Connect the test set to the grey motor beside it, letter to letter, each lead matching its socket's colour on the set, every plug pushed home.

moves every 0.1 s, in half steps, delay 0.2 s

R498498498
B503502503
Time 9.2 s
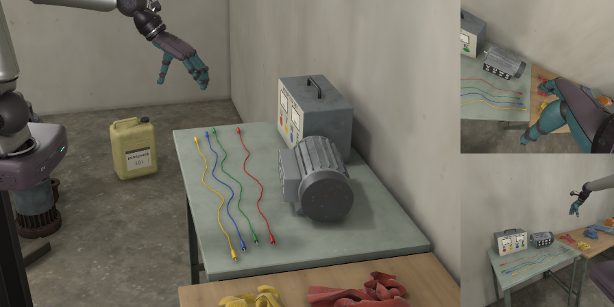C528 R468641621500600500598500481096t515488623i521606624m504606625r487607622l472604602e353577627

B512506512
R500500500 B524513524
B535520536
B544526546
B550530553
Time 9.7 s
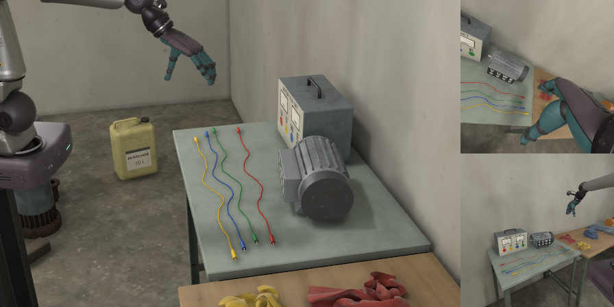C528 R478640632500600500599500487096t515488623i521606624m504606625r487607622l472604602e363577631

B553533556
B554533557
B553532557
B549530553
B543526545
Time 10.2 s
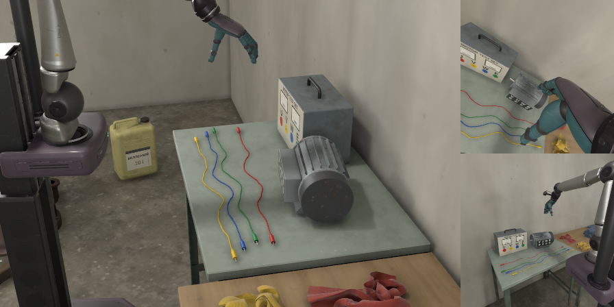C528 R505641675500600500600500507096t515488623i521606624m504606625r487607622l472604602e392577650

B534520536
B524513526
B512506513
hold
hold
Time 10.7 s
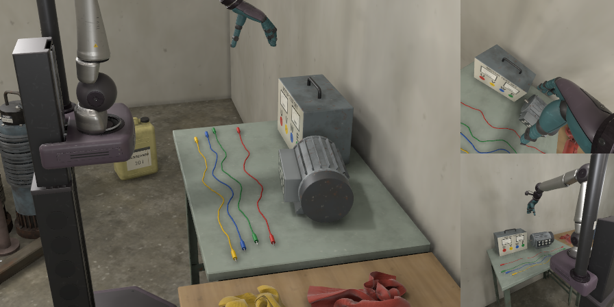C528 R516641703500600500598500519096t515488623i521606624m504606625r487607622l472604602e407577663

hold
hold
hold
hold
hold
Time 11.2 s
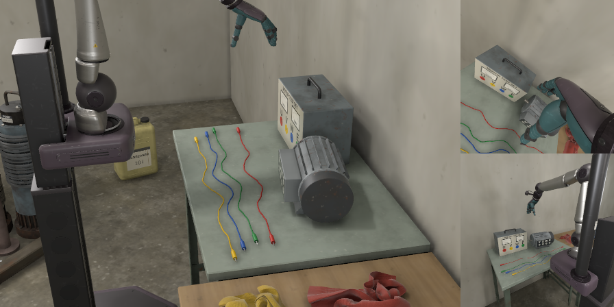C528 R516641702500600500598500519096t515488623i521606624m504606625r487607622l472604602e407577663

hold
Rm500498500
Ri498500500m500481499r500489501l500498501
Ri496500500m500456485r500458494l502476507
Ri495500500m502445462r502437467l506446496
Rm502459456r503449447l507439468
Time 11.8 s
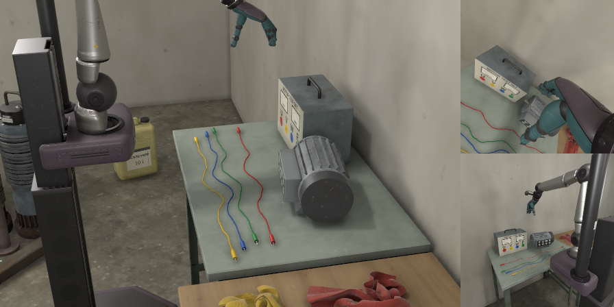C528 R516641702500600500598500519092t515488623i519606624m504584623r487590622l472598605e407577663

Ri498500500m502482469r502477457l505461455
Rl501489465
Rm500499494r500500496l500501484
Rt500501500i500499500m500500495r500501495
R500502494500504500500t500512501i500489501l501500497
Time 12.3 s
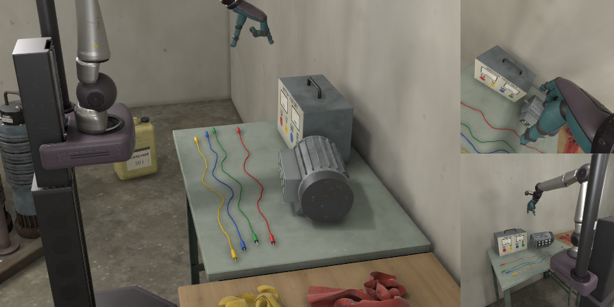C528 R516641702500600500598500519072t515488623i516605624m506543578r490540571l478539563e407577663

R501508486501508503500t500514501i500488501
R505518472502520505500t500513499i500485495r500500499
R509528454505534510500t500511493i500486488
R514538437506548513500t500513485i500487483
R518548421506558517500t501511485i501490488
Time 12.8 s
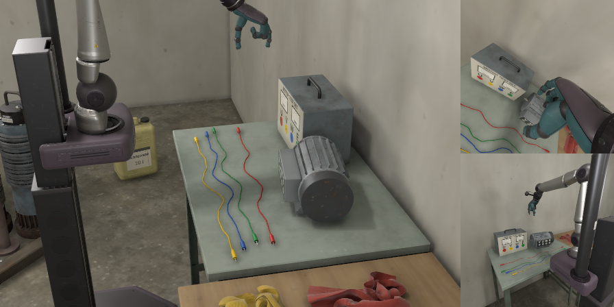C528 R517643698497600501600503509044t515505622i516585620m506544574r490540566l479539560e408577663

R519554413508564518500t501511489i500497494
R518558410508566518500t501506495i501497499
R516560410506568517500t500505498
R510562407505568515500t500507498i501493498m500500498r500500498l500501498
R506564408502568511500t500502499i500497499m501500500r500500499l500500499
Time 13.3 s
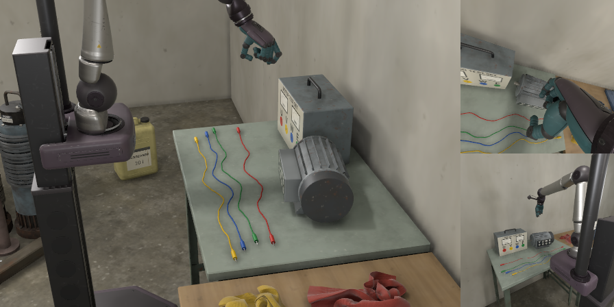C528 R520655681487599511592516465024t517520607i517575608m506544574r490540566l479539560e417578664

R499568408501568509500t501507498i501492497m500500498r500500497l500500498
R493570407498570506500t500497501i500502501m500500501r500500501l500500501
R491572408496570505500
R489572408495570502500
R489572408497570503500
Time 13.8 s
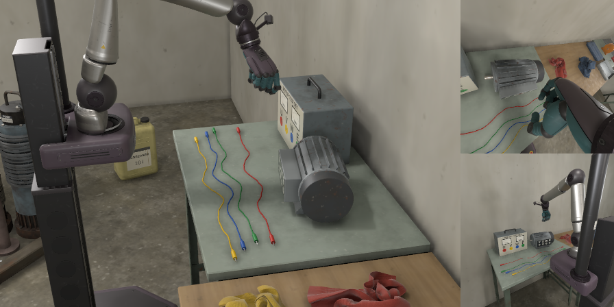C528 R521670662488597519562522425020t517523606i517572607m506543574r490540566l478539559e426580665

R489572408495570502500
R487574407495570502500
R482574407494570500500
R477574405491570496500
R474574402490568494500
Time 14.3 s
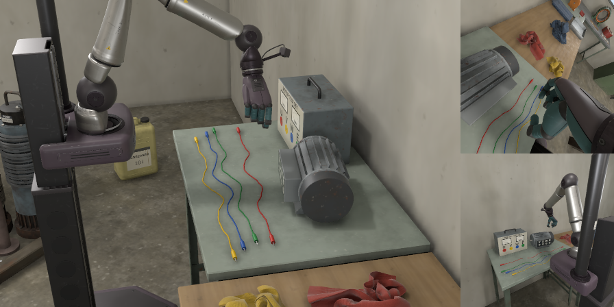C528 R519686642496598520515520403022t516521607i517573607m506544574r490540566l478539560e438584667

R470576400487568490500
R466578399485568488500
R466578401485568488500
R466578405483568489500e571550495
R466578410483568489500
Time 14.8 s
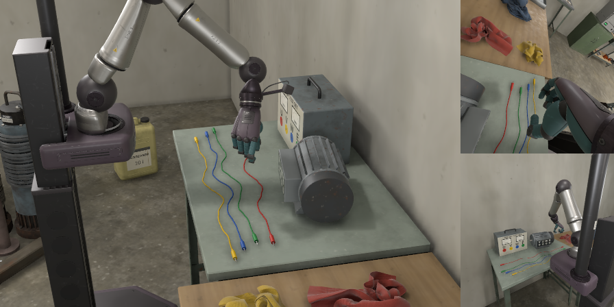C528 R514702621510599509467512406022t516521607i517573607m506544574r490540566l478539560e451592668

R467580420480566490500
R465582429478566491500
R467582436475566492500
R467584440475566492500
R469584443475564492500
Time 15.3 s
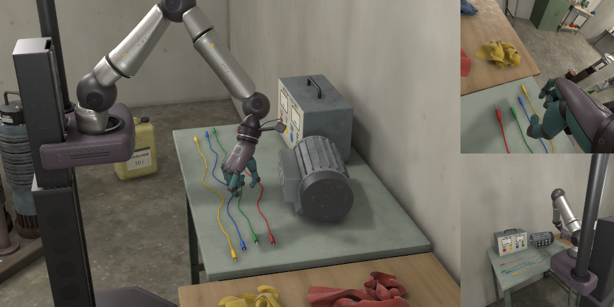C528 R507720603517598487426504432022t516521607i517573607m506544574r490540566l478539560e467606668

R470584445477562493500
R473580453481554495500
R478572463485544494500
R484556475489530496500
R491538486493516497500
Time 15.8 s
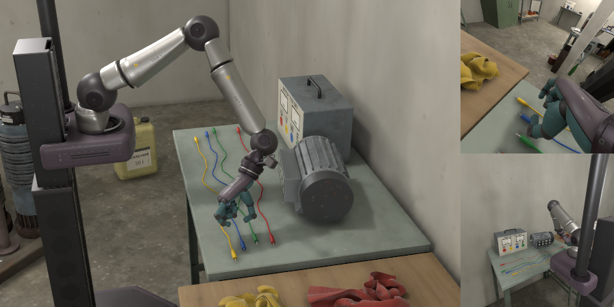C528 R502736592511594467406500466022t516521607i517573607m506544574r490540566l478539560e479623666

R496520494
R496508499
R498502499
hold
hold
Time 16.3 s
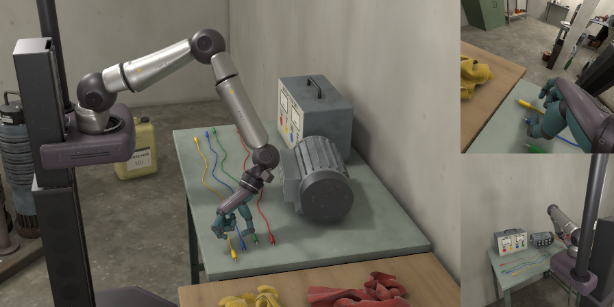C528 R500743589509592462403500476022t516521607i517573607m506544574r490540566l478539560e483632664

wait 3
R496498499
hold
hold
R497498501
hold
hold
R498500499t500501500i499499500
R498504495500502500500t500503499i500498499
R496510488500504500500t501511497i502490497m500500498r500500498l501500498
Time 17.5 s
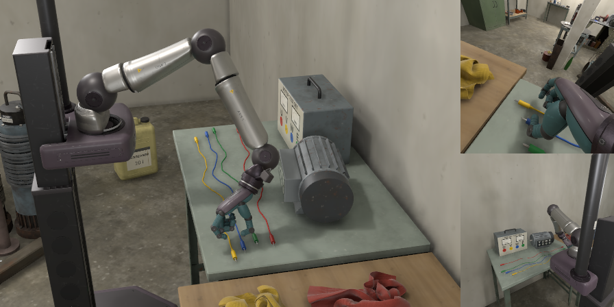C528 R500742589509592462403500476022t516521607i517573607m506544574r490540566l478539560e483632664

R493518478500506500500t500503499i500497499m500500501r500500499l501500500
R492526471501506498500t501511497i501490497m500500498r500500498l500500498
R491532469501506498500t500497501i500499501m500500501r500500501l500500501
R492534471500506500500t501505499i501492498m500500498r500500499l500500499
R495526479500504500500t500494502i499505503m500500502r500500502l500500501
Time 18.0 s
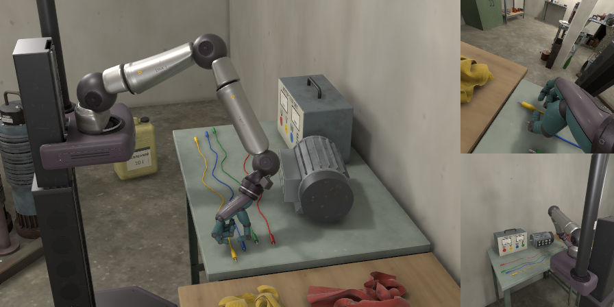C528 R499747585508592462402500480008t517531604i518563605m506543573r490540565l479539558e485636660

R498518489r500500501
R498508495
hold
R498500499
hold
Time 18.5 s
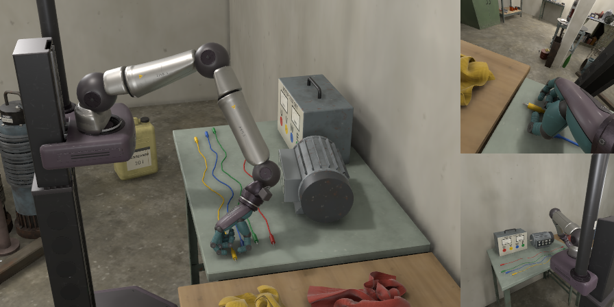C528 R499751582507592462402500481016t517525606i517568608m506543575r490540566l478539559e486640657

hold
R498502499
R498506499
R497510501
R499512502
R499514502
R500514500
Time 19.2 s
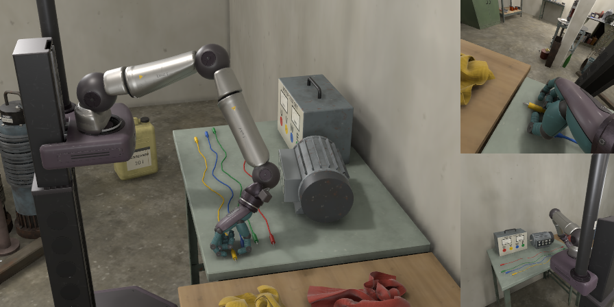C528 R499752582507592462402500481016t517525606i517568608m506543575r490540566l478539559e486641657

R498498499
Rt498500501
hold
hold
hold
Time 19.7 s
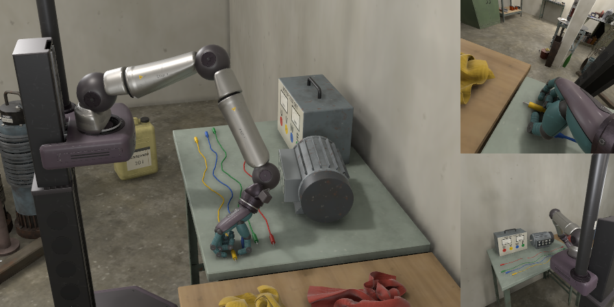C528 R499752582507592462402500481016t517525606i517568608m506543575r490540566l478539559e486641657

hold
hold
hold
R499500502t500505500i501495500
hold
R499500504498498499500i500495500
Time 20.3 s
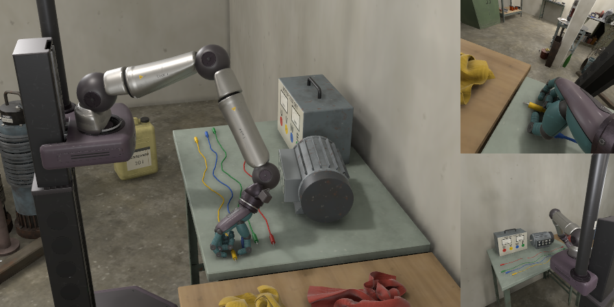C528 R499752582507592462402500481015t517526607i517568608m506543575r490540566l478539559e486641657

R497500501i500495500
R497502501i501495500
Rt500502500i501495500
Rt500503500i501495500
Rt500504500i500495500
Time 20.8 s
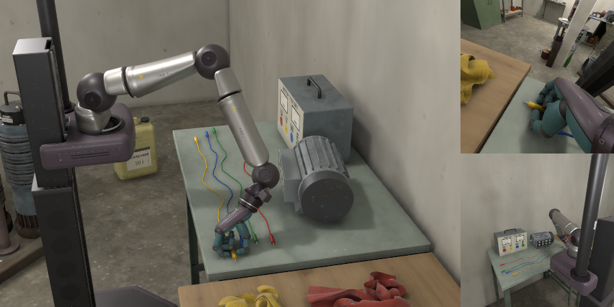C528 R499752582508592461402500481006t518531606i519559608m506543574r490540566l478539559e486641658

Rt499504500i500495500
Rt500504498i501496498m500500499
Rt501514492i503487491m500500497r500500498l501500498
Rt503523485i505479483r500500497
Rt503523485i505479483m500500497l501501497
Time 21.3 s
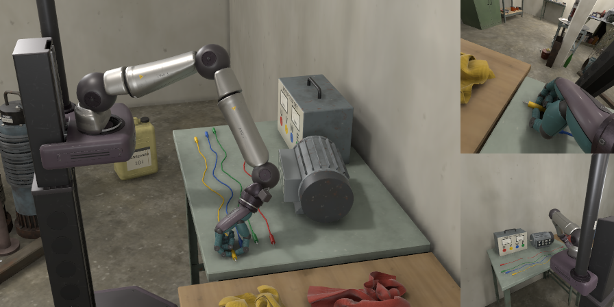C528 R499752582508592461402500481000t518534606i519555607m506543573r490540566l478539559e486641658

Rt502520488i504481487m500500497r500500497
Rt503522486i505479485m500500497r500500497l501500498
Rt503524484i506477482m500500497l500500498
Rt503525482i506476480m500500497r500500497l500500498
Rm500500497l500500498
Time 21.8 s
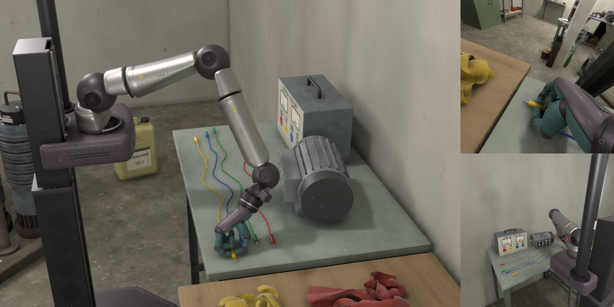C528 R499752582508592461402500481000t518535606i519555608m506544569r490540561l479540555e486641658

R498498499m500500497r500501497l500501498
R498494499m500500497l500501498
R497478501
R498462506500498500500t502521486i505478483m500501498r500501498l500501498
R502442522503490499500t502517489i505481486m500501498r500501498
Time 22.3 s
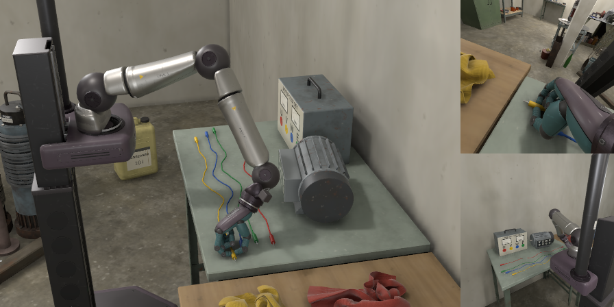C528 R499751582508592461402500481000t518536606i519556608m506544564r490541558l478541552e486640658

R506432541504480500500t501513492i503485490m500501498r500501498l500501498
R509428566507466498500t501511494i503487492m500501498r499501499
R512430586508456497500m500501500r499502499
R514434602510448497500e444404573
R516440609512444496500t501513493i503486491m500500501r500501500l500500501
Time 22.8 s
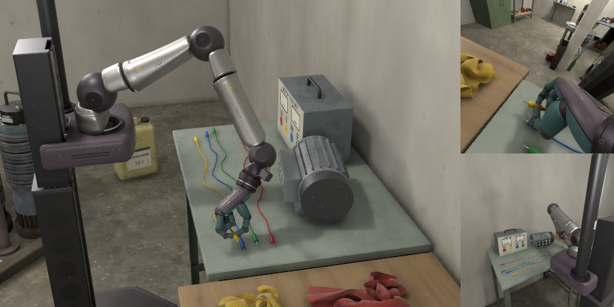C528 R501738592515593466407502464000t518535606i519555608m506545561r490542555l478542550e480625668

R518450614514442497500t502516491i504484489
R519460617514440497500t502518489i504482487
R521468622516440498500t502521487i505480485
R521478624518440498500t502518489i504482487
R521488624518440498500t501515492i503485490e445452521
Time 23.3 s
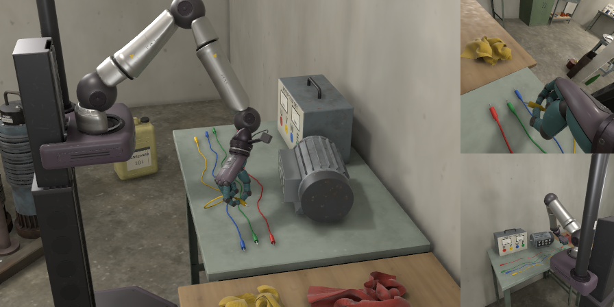C528 R505728617528595485430509429000t518535606i519555608m506545562r490543555l478542551e466608681

R521496624518442498500t501512494i503487492e455462517
R521506624516442498500e465474519
R522514625514444497500e475486525
R521524624512444496500e484498530
R522526620511448494500e490504532
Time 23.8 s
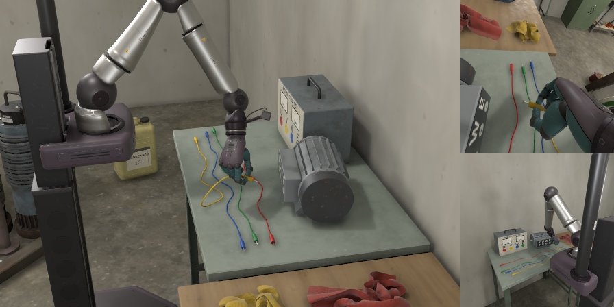C528 R510728645530595510467520408000t518535606i519555608m506545562r490543555l478542551e457600686

R525528606510454495500
R530528589510460497500
R534526561507472498500
R535524537505482498500
R528516517
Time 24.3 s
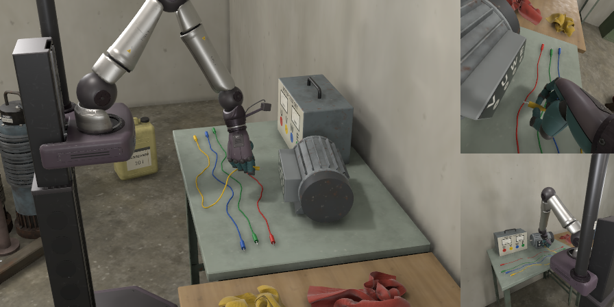C528 R516734668527593526499527404000t518535606i519555608m506545562r490543555l478542551e457602691

R519510505
R511504500
hold
hold
hold
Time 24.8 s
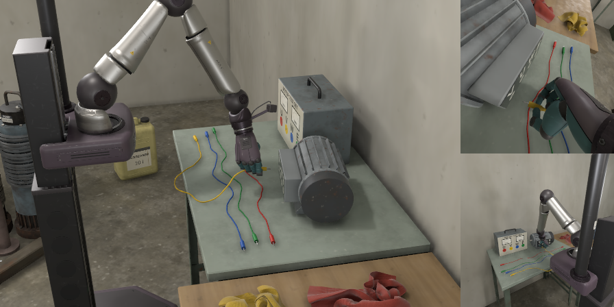C528 R521736670526592528502528404000t518535606i519555608m506545562r490543555l478542551e460605692

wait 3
R497500497
hold
hold
R499498497
hold
hold
R517496500500502494500
R532496500500504489500
R536496501
R528496500
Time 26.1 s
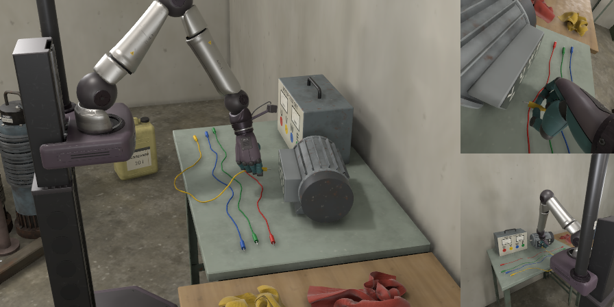C528 R521736670527592527502528404000t518535606i519555608m506545562r490543555l478542551e460605692

R520496499
R514498497
hold
hold
Rt502513493i503486491
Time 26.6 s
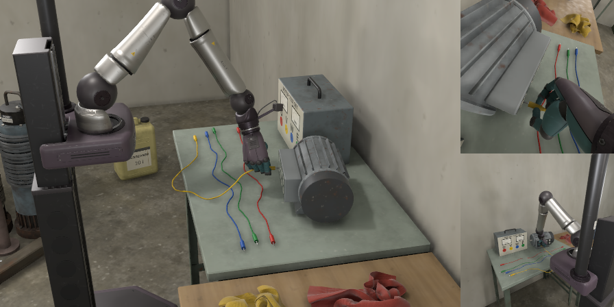C528 R528735670531591527502528404001t518535606i519555608m506545562r490543555l478542551e461607693

Rt503516491i504484489
Rt503518489i504482487
Rt503521487i505480484
Rt504524484i506477481
R502500501501500496500t504525483i506476480
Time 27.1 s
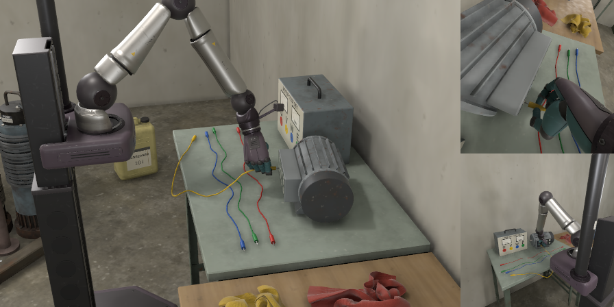C528 R528735670531591527502528404000t517535606i519555608m506545562r490543555l478542551e462608693

R506502502500500494500
R510502502
R513500501
R515500499
R515498499
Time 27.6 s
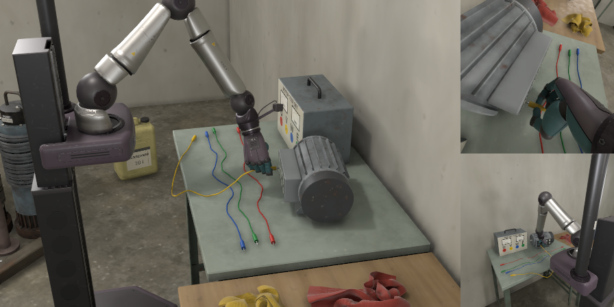C528 R529736671533590527502528404000t518535606i519555608m506545562r490543555l478542551e462609694

R519498501
R522498500
R525498501
R523498501
R526496499
